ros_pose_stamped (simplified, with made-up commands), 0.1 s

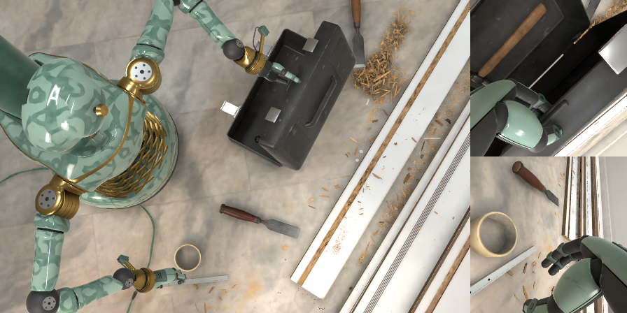R 389 -250 147, 27 -32 -91, 63 77 -8, 44, tips 13 11 104, 20 68 106, 5 67 105. L 392 419 313, 98 14 11, -11 -1 99, 0, tips 13 -34 103, 20 -46 105, 6 -45 105. Camera 458 14 1644, -7 10 -99, 84 54 -1
right_pose: {position: {x: 0.3888, y: -0.2496, z: 0.1468}, orientation: {x: 0.321, y: 0.923, z: -0.108, w: 0.184}}
right_gripper: {position: 0.0442}
right_thumb: {thumb_x: 0.0131, thumb_y: 0.0108, thumb_z: 0.1042}
right_index: {index_x: 0.0200, index_y: 0.0681, index_z: 0.1055}
right_middle: {middle_x: 0.0054, middle_y: 0.0672, middle_z: 0.1049}
left_pose: {position: {x: 0.3921, y: 0.4192, z: 0.3130}, orientation: {x: 0.436, y: 0.503, z: 0.563, w: 0.490}}
left_gripper: {position: 0.0000}
left_thumb: {thumb_x: 0.0130, thumb_y: -0.0337, thumb_z: 0.1025}
left_index: {index_x: 0.0199, index_y: -0.0457, index_z: 0.1051}
left_middle: {middle_x: 0.0063, middle_y: -0.0455, middle_z: 0.1054}

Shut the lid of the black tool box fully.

right_pose: {position: {x: 0.3889, y: -0.2496, z: 0.1466}, orientation: {x: 0.321, y: 0.923, z: -0.107, w: 0.183}}
right_gripper: {position: 0.0449}
right_thumb: {thumb_x: 0.0131, thumb_y: 0.0102, thumb_z: 0.1044}
right_index: {index_x: 0.0200, index_y: 0.0681, index_z: 0.1056}
right_middle: {middle_x: 0.0054, middle_y: 0.0678, middle_z: 0.1045}
left_pose: {position: {x: 0.3838, y: 0.4199, z: 0.3109}, orientation: {x: 0.430, y: 0.495, z: 0.570, w: 0.495}}
left_thumb: {thumb_x: 0.0130, thumb_y: -0.0327, thumb_z: 0.1025}
left_index: {index_x: 0.0199, index_y: -0.0467, index_z: 0.1051}
left_middle: {middle_x: 0.0063, middle_y: -0.0465, middle_z: 0.1054}
